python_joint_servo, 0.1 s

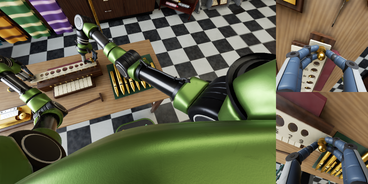R joints -28 59 41 41 -103 90, 642 163 143, -1 0 -100, 60 -80 0, 13, tips 0 -17 144, 12 16 145, -12 12 144. L joints 34 36 83 12 -82 164, 621 561 143, -1 -1 -100, 96 28 -1, 13, tips 0 16 143, 12 -16 145, -12 -12 145. Torso joints 551. Base. Head -16 68. Camera 90 -13 751, 35 -10 -93, -28 -96 0
right.servo_j([-0.496, 1.023, 0.713, 0.710, -1.792, 1.571])
right.gripper.move(0.013)
right.move_thumb(0.000, -0.017, 0.144)
right.move_index(0.012, 0.016, 0.145)
right.move_middle(-0.012, 0.012, 0.144)
left.servo_j([0.597, 0.633, 1.456, 0.204, -1.423, 2.867])
left.gripper.move(0.013)
left.move_thumb(0.000, 0.016, 0.143)
left.move_index(0.012, -0.016, 0.145)
left.move_middle(-0.012, -0.012, 0.145)
torso.move(0.551)
base.move(0.000, 0.000, 0.000)
head.move(-0.279, 1.190)

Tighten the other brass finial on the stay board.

right.servo_j([-0.494, 1.026, 0.711, 0.710, -1.791, 1.569])
right.gripper.move(0.000)
right.move_thumb(0.000, 0.009, 0.131)
right.move_index(0.012, -0.004, 0.137)
right.move_middle(-0.012, -0.004, 0.137)
left.servo_j([0.599, 0.632, 1.460, 0.205, -1.423, 2.866])
left.gripper.move(0.000)
left.move_thumb(0.000, -0.008, 0.131)
left.move_index(0.012, 0.004, 0.137)
left.move_middle(-0.012, 0.007, 0.136)
